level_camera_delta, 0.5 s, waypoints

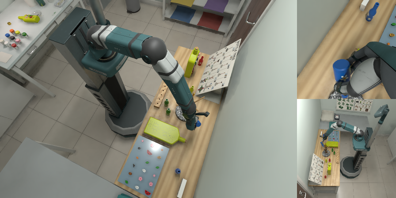R 244 979 265, 52 77 37, -32 58 -75, 28, tips 15 25 125, 21 68 125, 4 67 126. Base. Camera 1163, -5 91 40, 100 6 0

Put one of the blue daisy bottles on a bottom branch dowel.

R490538540500498499485t501508499i500494499m500498499 B500500500
